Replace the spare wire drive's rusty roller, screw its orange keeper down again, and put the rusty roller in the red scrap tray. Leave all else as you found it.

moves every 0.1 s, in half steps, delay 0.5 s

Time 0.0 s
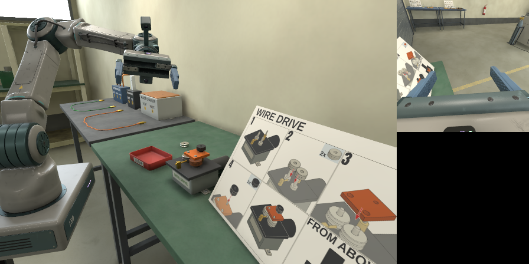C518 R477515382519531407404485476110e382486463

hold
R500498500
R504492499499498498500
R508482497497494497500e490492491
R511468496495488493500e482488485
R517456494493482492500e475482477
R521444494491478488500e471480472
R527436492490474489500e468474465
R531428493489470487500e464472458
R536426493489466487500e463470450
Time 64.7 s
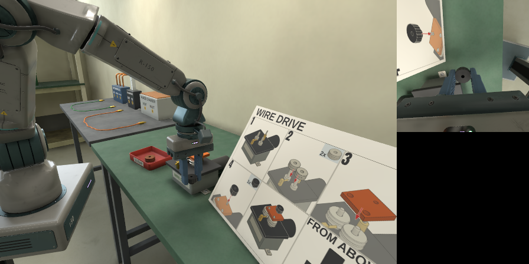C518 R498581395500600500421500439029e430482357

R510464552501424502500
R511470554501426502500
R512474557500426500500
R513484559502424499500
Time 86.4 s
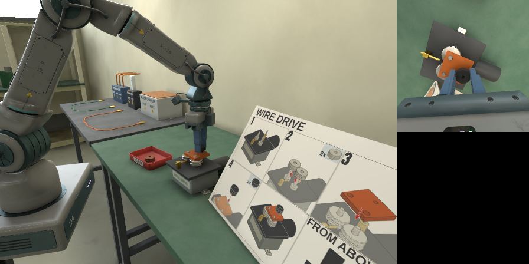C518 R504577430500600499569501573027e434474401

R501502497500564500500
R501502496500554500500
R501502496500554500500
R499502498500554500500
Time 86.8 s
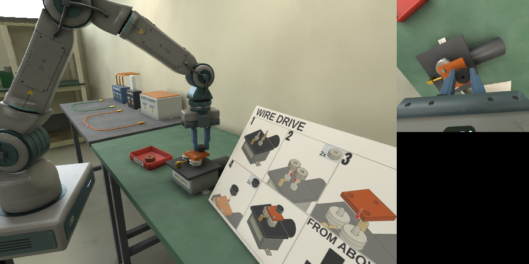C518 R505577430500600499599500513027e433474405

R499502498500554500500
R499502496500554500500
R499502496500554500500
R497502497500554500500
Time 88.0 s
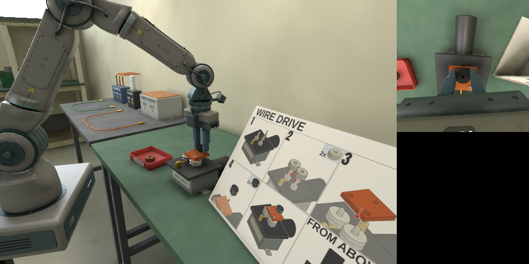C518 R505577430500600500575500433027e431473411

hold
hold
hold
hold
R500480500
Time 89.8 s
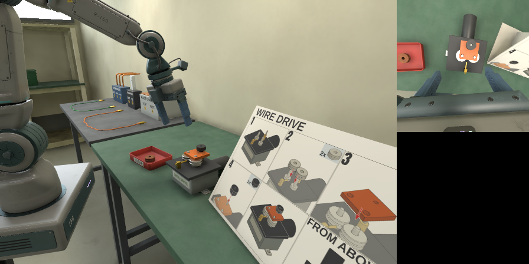C518 R484551424528596507573483434090e389461399

hold
hold
hold
hold
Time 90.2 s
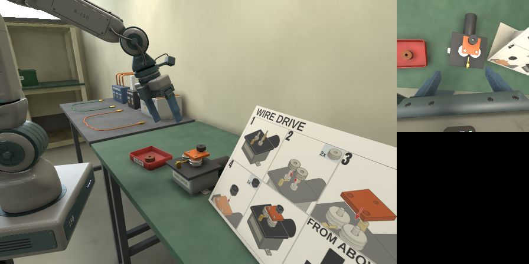C518 R481550424530595508573483434090e384461397

hold
hold
hold
hold
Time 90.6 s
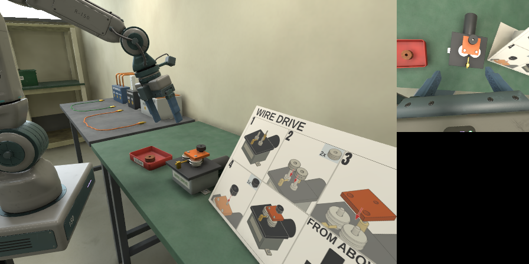C518 R481550424530595508573483434090e384461397

hold
hold
hold
hold
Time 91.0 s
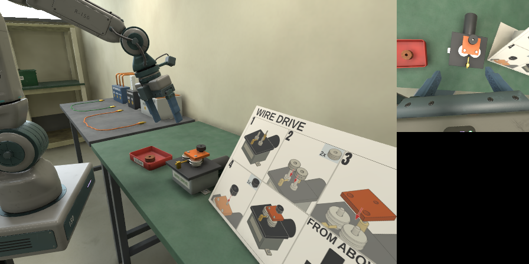C518 R481550424530595508573483434090e384461397

done
